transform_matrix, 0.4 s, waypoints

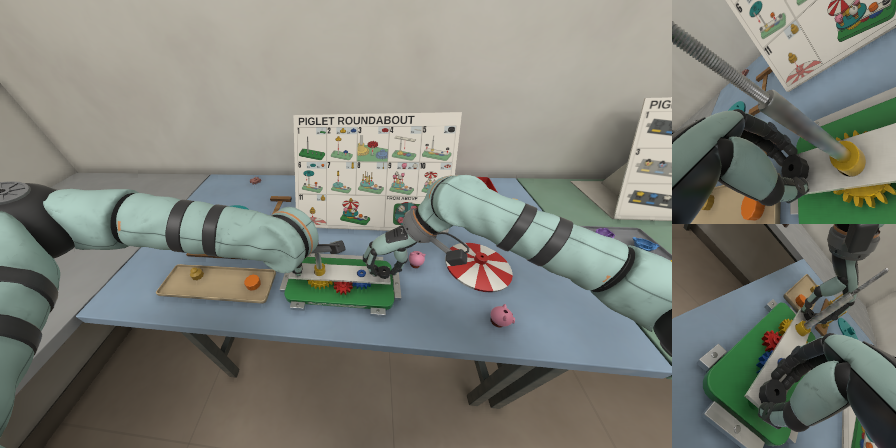R 548 -5 57, 0 0 -100, -5 100 0, 24, tips 13 21 104, 20 57 105, 5 57 106. L 533 184 57, 0 0 -100, -84 -55 0, 23, tips 12 -22 105, 21 -57 106, 5 -57 106. Base. Head 11 26. Camera 231 18 468, 72 17 -67, 18 -98 -5
right matrix: -0.999 -0.047 -0.004 0.548 -0.047 0.999 -0.001 -0.005 0.004 -0.001 -1.000 0.057; gripper: 0.024; thumb: 0.013 0.021 0.104; index: 0.020 0.057 0.105; middle: 0.005 0.057 0.106
left matrix: 0.547 -0.837 -0.001 0.533 -0.837 -0.547 0.002 0.184 -0.002 -0.001 -1.000 0.057; gripper: 0.023; thumb: 0.012 -0.022 0.105; index: 0.021 -0.057 0.106; middle: 0.005 -0.057 0.106
base: 0.000 0.000 0.000
head: 0.189 0.457

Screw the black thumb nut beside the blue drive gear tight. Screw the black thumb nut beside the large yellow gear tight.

right matrix: -0.950 0.312 -0.006 0.548 0.312 0.950 0.000 -0.005 0.006 -0.002 -1.000 0.056; gripper: 0.006; thumb: 0.013 0.032 0.101; index: 0.019 0.052 0.104; middle: 0.005 0.051 0.103
left matrix: 0.213 -0.977 -0.010 0.533 -0.977 -0.213 0.003 0.183 -0.005 0.009 -1.000 0.056; gripper: 0.005; thumb: 0.014 -0.035 0.101; index: 0.019 -0.050 0.104; middle: 0.005 -0.051 0.103
